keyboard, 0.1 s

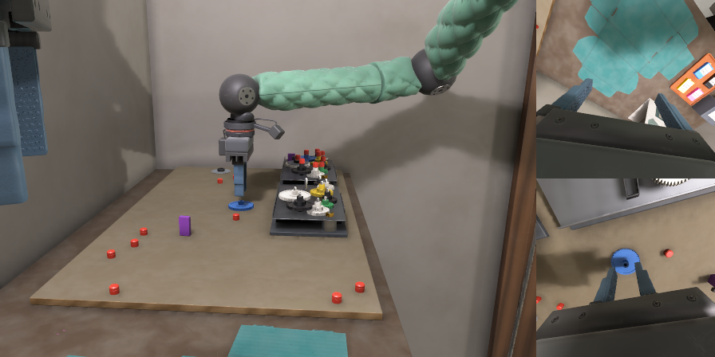R -62 297 1012, -1 100 0, -8 0 -100, 32. L -149 60 275, 0 100 0, 34 0 -94, 110. Base. Camera 1153, 0 26 97, 100 0 0

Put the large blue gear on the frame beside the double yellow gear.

R> f6
